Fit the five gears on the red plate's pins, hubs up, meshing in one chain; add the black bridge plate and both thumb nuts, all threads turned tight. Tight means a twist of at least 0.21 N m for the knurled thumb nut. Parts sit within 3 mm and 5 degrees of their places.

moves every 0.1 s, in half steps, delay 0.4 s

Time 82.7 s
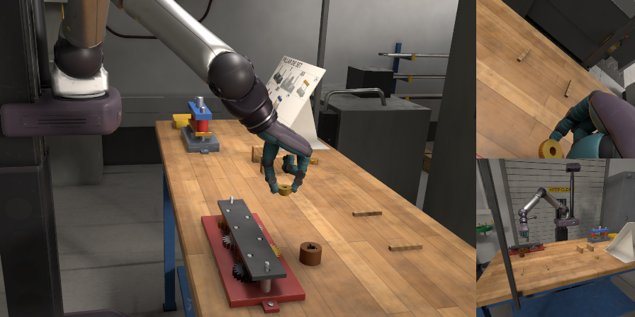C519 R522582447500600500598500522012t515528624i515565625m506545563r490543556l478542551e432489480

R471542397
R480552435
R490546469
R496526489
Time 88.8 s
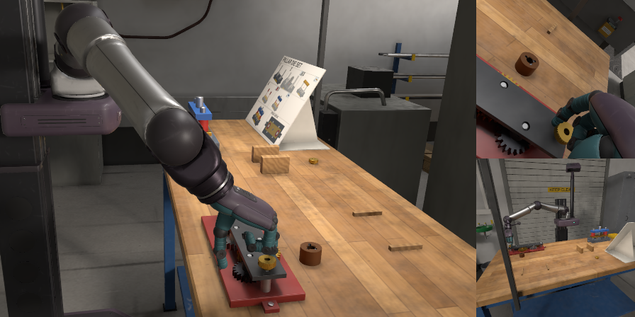C519 R506597409500600501597500523045t514508625i518593625m506543574r490540566l479539560e431519467

R474498514i502491501
R478498526i503490501
R485500538i503491501
R496500544i503495500
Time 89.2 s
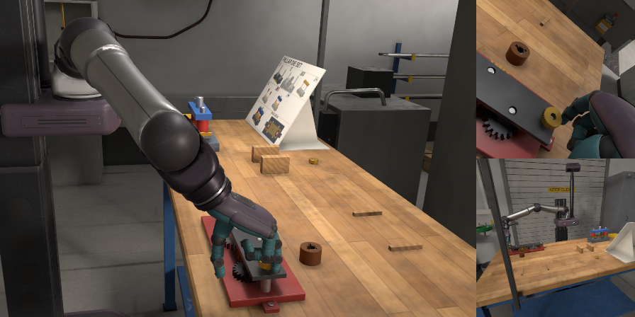C519 R504597404500600500598500521045t515508625i512592624m506543574r490540566l479539560e430521466

R507500538i503500500
R515502529i502504500
R519502514i501507500
R523500504i500509500
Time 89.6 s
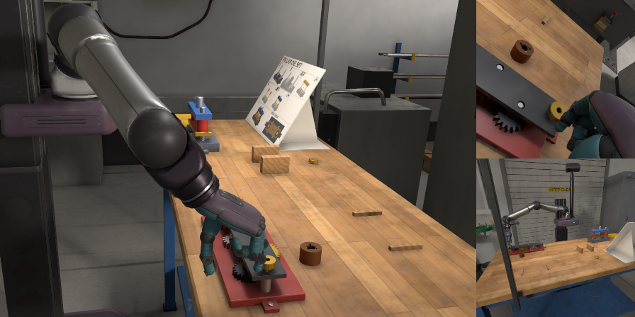C519 R500597407500600500598500520038t515508625i513579625m506543574r490540566l479539560e426513466

R523500489i500510500
R523500477i498513500
R515500465i499513500
R507498458i496514500
